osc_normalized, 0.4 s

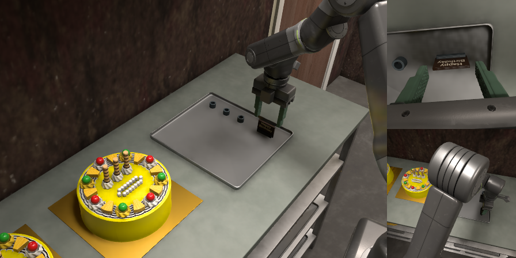R 495 -328 65, 0 0 -100, -99 14 0, 64. Base. Camera 206 617 813, 38 -67 -64, -85 -52 3

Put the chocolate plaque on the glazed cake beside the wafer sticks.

[0.002, 0.007, 0.000, 0.000, 0.000, 0.000, -0.17, 0.000, 0.000, 0.000]
